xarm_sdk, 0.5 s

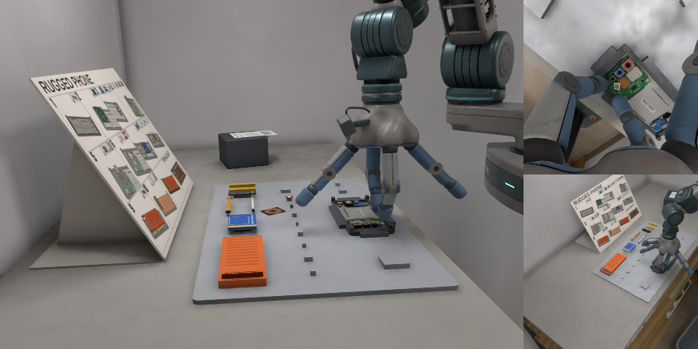R 405 179 44, 0 5 -100, 11 -99 -5, 17, tips 0 -20 159, 124 0 138, 0 16 158, -124 0 138. Camera 524 933 286, 9 -97 -24, -100 -8 -4
arm.set_servo_cartesian([405.3, 178.6, 43.9, -176.9, -0.1, 6.6])
arm.set_gripper_position(88)
arm.move_thumb(0.0, -20.0, 159.3)
arm.move_index(123.7, 0.0, 138.5)
arm.move_middle(0.0, 15.6, 157.6)
arm.move_ring(-124.1, 0.0, 138.1)

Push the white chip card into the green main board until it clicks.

arm.set_servo_cartesian([400.2, 184.1, 47.8, -174.1, -0.1, 6.5])
arm.set_gripper_position(68)
arm.move_thumb(0.0, -16.0, 157.3)
arm.move_index(123.8, 0.0, 137.9)
arm.move_middle(0.0, 15.7, 157.6)
arm.move_ring(-124.1, 0.0, 138.6)
